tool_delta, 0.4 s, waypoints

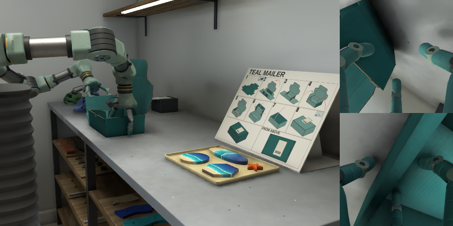R -177 312 1369, 1 100 -2, -45 2 89, 71, tips 0 -43 146, 38 22 146, -37 22 146. L -342 246 1678, 47 68 -56, -43 73 53, 75, tips 0 46 147, 39 -23 146, -40 -23 147. Base. Camera 330, 0 18 98, 100 0 0

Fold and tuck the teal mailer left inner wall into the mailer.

R501499510502500500501t500500500i500504502m501500501 L499504537507505504504t500502500i502499500m498499500
